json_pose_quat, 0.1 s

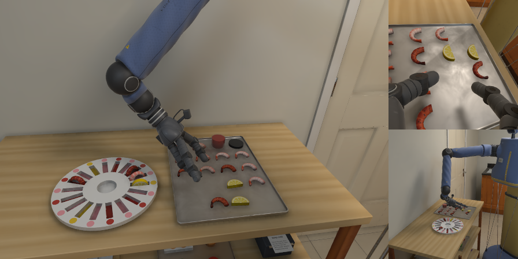R 598 -216 84, -72 -13 -68, -30 94 14, 97, tips 0 -35 175, 15 126 155, -15 42 178. Base. Camera 343 381 567, 37 -79 -49, -89 -45 3
{"arm": {"position": [0.598, -0.216, 0.084], "rotation": [0.402, 0.170, -0.900, -0.004], "gripper": 0.097, "thumb": [0.000, -0.035, 0.175], "index": [0.015, 0.126, 0.155], "middle": [-0.015, 0.042, 0.178]}, "base": [0.000, 0.000, 0.000]}

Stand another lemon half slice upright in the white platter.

{"arm": {"position": [0.574, -0.229, 0.080], "rotation": [0.435, 0.044, -0.897, -0.069], "index": [0.015, 0.127, 0.156]}}
